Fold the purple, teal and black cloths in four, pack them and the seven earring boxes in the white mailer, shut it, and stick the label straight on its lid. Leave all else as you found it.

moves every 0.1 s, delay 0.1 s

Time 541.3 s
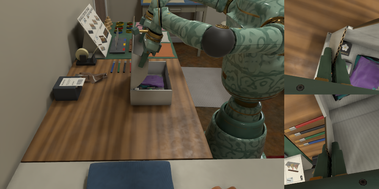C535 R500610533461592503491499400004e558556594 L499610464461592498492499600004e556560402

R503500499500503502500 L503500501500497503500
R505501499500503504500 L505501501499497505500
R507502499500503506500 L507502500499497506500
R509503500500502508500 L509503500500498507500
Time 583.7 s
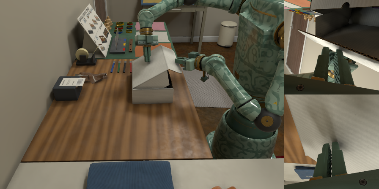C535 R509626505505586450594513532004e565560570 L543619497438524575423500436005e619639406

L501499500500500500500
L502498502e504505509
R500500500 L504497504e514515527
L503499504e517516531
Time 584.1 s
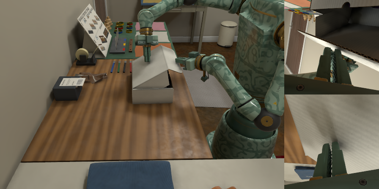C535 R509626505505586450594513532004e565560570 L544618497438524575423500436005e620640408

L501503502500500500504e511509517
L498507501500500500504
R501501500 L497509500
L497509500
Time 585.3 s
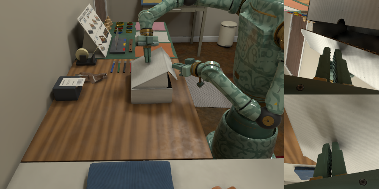C535 R509627505505586450594513532004e565561570 L540628498438524575423500437007e626644415

R501501500 L497503500
L497502500
R501500500 L498501500500500500503
L499500500500500500503
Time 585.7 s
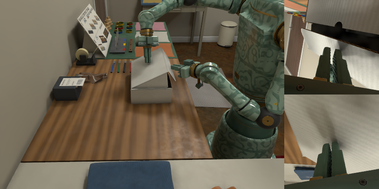C535 R509627505505586450594514532004e565561570 L539629498438524575423500437007e625644415

hold
L500499500
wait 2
R501500500 L499500501500499500503
L498501502500499500503
R502501500 L497502502500500500497
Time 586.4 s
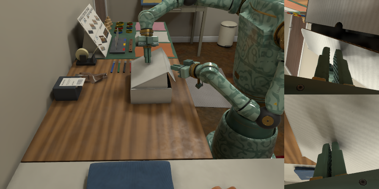C535 R509627504504586450594514532003e565561570 L539629498438524575423500436011e625644416

L496501502
L496501501
L496501501
R502501500 L496501501
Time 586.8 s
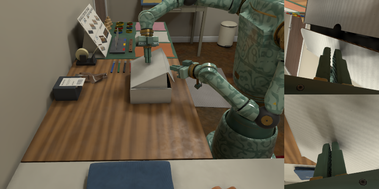C535 R509628505504586450594514532003e565561571 L538630498438524575423500436006e625644416

L496501501
L496500501500500501503
L496500501500500501503
hold
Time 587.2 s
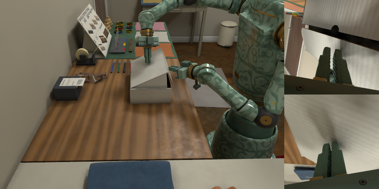C535 R509628505504586450594514532003e565561571 L536631498438524575423500436008e624644416

hold
hold
hold
L499498501500500500503
L499498501500500500503
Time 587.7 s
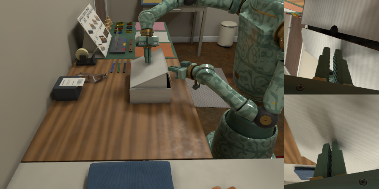C535 R509628505504586450594514532003e565561571 L536631498438524575423500437008e623644416

L499498500500500501497
hold
hold
L499499501
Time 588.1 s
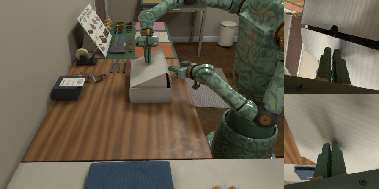C535 R509628505504586450594514532003e565561571 L536631498439524575423500437004e623644416

L497499501
L496500501
R502501499 L496500501
L496500501
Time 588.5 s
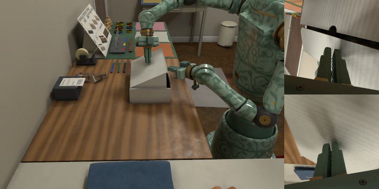C535 R509628505504586450594514532003e565561571 L535631498439524575423500437004e622644416

L495500501
L496500501
L497499501
hold
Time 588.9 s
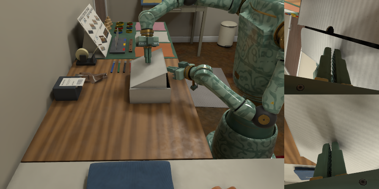C535 R509628505504587450594514532003e565561571 L533632498439524575423500437004e621643416

hold
hold
L498499501
L497499501
L497500501
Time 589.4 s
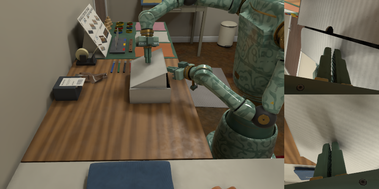C535 R509628505504587450594514532003e565561571 L533632498439524575423500437004e621643416

R502502499
R502503499 L499502501
R503504499 L499504501
R503504499 L499505501
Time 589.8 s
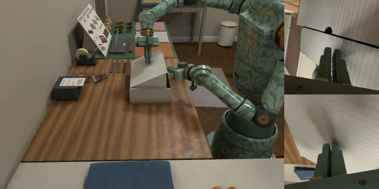C535 R510628505504587450594514532003e565561571 L532632498439524575423500437004e621643416

R503505499 L499505501
R503505499 L500505501
R503505499 L500505501
R503504499 L500504501
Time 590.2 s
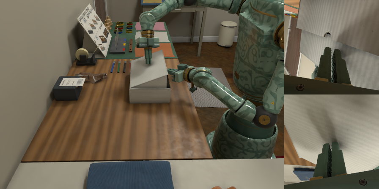C535 R510630505504587450594514532003e565561571 L533635498438524575423500437004e622644416

R502504499 L500503501
R502503499
hold
hold
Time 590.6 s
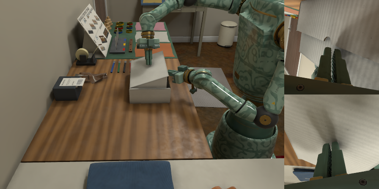C535 R511631505504586450594514532003e565562572 L533637498438524575423500437004e623644416

R502501499 L500499500
R503500499 L502498499
R504502499 L505497497
R503504499 L508496496
R503505500 L511495494
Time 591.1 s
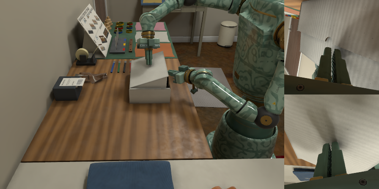C535 R511630505504586450594514532003e565562572 L534637498439524575422500437004e624644415

R503506500 L514496494
R503508500 L513496494
R502507500 L512497494
R502507500 L510497495
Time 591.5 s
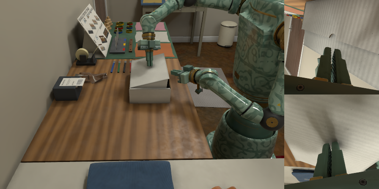C535 R512633505505586450594514532004e565563572 L539635495438524575423500437005e629644412

R502508500 L508498497
R502508500 L505498498
R501508500 L503499499
R501507500
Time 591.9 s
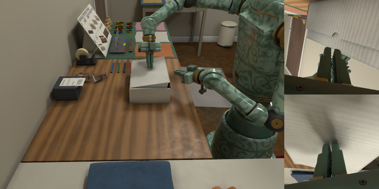C535 R512635505505586450594514532004e565564572 L543634493438524575423500437005e632644410

R501506500
hold
R500502500
hold
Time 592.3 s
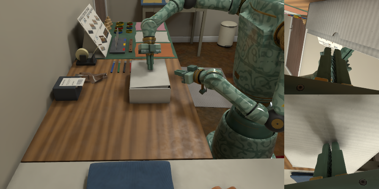C535 R513638505505586450594513532004e565565572 L543634493438524575423500437005e632644410

hold
R500503500
R500504500
R500504500
R500504500
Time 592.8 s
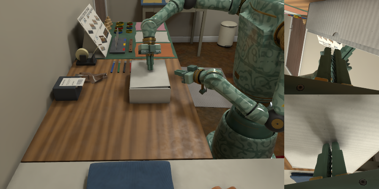C535 R513638505505586450594513532004e565566572 L543634493438524575423500437005e632644410

R500504500
R500504500
hold
R500503500
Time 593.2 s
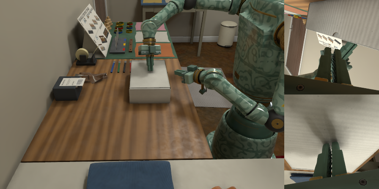C535 R513640505505586450594513532004e565567572 L543634493438524575423500437005e632644410

hold
R500502500
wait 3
R500500500
R500498500
R500496500
